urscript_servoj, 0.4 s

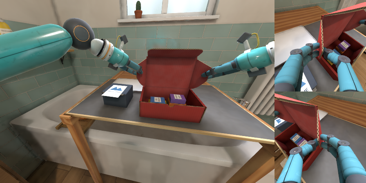R joints 30 45 -2 106 64 -63 80, 571 -246 174, 65 51 -56, 57 -82 -7, 0, tips 0 -8 145, 12 7 146, -12 7 146. L joints 54 38 -35 97 58 -51 95, 597 26 173, 53 -65 -55, -74 -67 9, 0, tips 0 7 145, 12 -8 146, -12 -8 145. Torso joints 470. Base. Head 4 27. Camera 198 6 280, 89 6 -46, 7 -100 0
servoj([0.5274, 0.7793, -0.0342, 1.8528, 1.1148, -1.0931, 1.4019]) # right
rq_move(255) # right
set_thumb([0.000, -0.008, 0.145]) # right
set_index([0.012, 0.007, 0.146]) # right
set_middle([-0.012, 0.007, 0.146]) # right
servoj([0.9476, 0.6644, -0.6040, 1.6968, 1.0088, -0.8848, 1.6495]) # left
rq_move(255) # left
set_thumb([0.000, 0.007, 0.145]) # left
set_index([0.012, -0.008, 0.146]) # left
set_middle([-0.012, -0.008, 0.145]) # left
set_torso([0.470])
set_base([0.000, 0.000, 0.0000])
set_head([0.0678, 0.4762])

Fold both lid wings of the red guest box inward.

servoj([0.4543, 0.6270, -0.0442, 2.0210, 0.7379, -1.0905, 1.8046]) # right
set_thumb([0.000, 0.005, 0.138]) # right
set_index([0.012, -0.003, 0.142]) # right
set_middle([-0.012, -0.004, 0.142]) # right
servoj([0.8394, 0.5270, -0.5713, 1.8398, 0.5677, -0.9597, 2.1007]) # left
set_thumb([0.000, -0.005, 0.139]) # left
set_index([0.012, 0.004, 0.141]) # left
set_middle([-0.012, 0.002, 0.141]) # left
